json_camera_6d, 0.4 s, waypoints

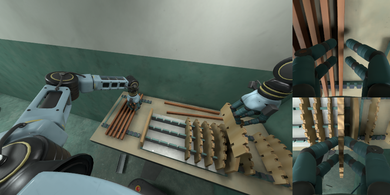R 378 85 392, 2 71 70, 96 19 -22, 2, tips 19 -9 130, 19 9 130, -19 9 130, -19 -9 130. L -84 71 724, 1 71 70, 96 20 -21, 15, tips 19 15 131, 19 -16 131, -19 -16 131, -19 16 131. Base. Camera 619, 0 -71 -70
{"right": {"position": [0.378, 0.085, 0.392], "rotation": [0.289, -0.674, 0.680, 0.957, 0.190, -0.218], "gripper": 0.002, "thumb": [0.019, -0.009, 0.130], "index": [0.019, 0.009, 0.130], "middle": [-0.019, 0.009, 0.130], "ring": [-0.019, -0.009, 0.130]}, "left": {"position": [-0.084, 0.071, 0.724], "rotation": [0.291, -0.672, 0.681, 0.957, 0.200, -0.211], "gripper": 0.015, "thumb": [0.019, 0.015, 0.131], "index": [0.019, -0.016, 0.131], "middle": [-0.019, -0.016, 0.131], "ring": [-0.019, 0.016, 0.131]}, "base": [0.000, 0.000, 0.000]}

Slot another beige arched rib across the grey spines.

{"right": {"position": [0.241, 0.084, 0.438], "rotation": [0.289, -0.674, 0.680, 0.957, 0.191, -0.217], "gripper": 0.000, "thumb": [0.019, 0.011, 0.118], "index": [0.019, -0.023, 0.109], "middle": [-0.019, -0.022, 0.110], "ring": [-0.019, 0.021, 0.109]}, "left": {"position": [-0.085, 0.071, 0.724], "rotation": [0.291, -0.672, 0.681, 0.957, 0.199, -0.212], "gripper": 0.015, "thumb": [0.019, 0.016, 0.131], "index": [0.019, -0.016, 0.131], "middle": [-0.019, -0.016, 0.131], "ring": [-0.019, 0.016, 0.131]}, "base": [0.000, 0.000, 0.000]}
